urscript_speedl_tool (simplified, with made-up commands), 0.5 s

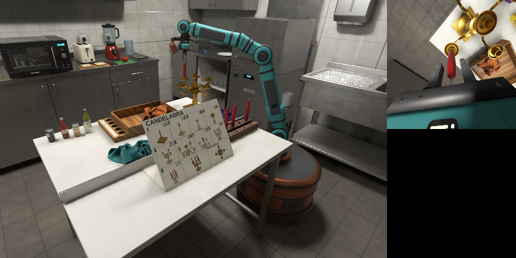R -56 338 1663, 0 100 0, 16 0 -99, 40. Base. Camera 663, 1 47 88, 100 -2 0

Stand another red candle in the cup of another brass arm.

speedl(in_tool([0.004, 0.010, -0.110, 0.00, 0.00, 0.00]), a=5)
rq_move(163)
set_base([0.000, 0.000, 0.000])
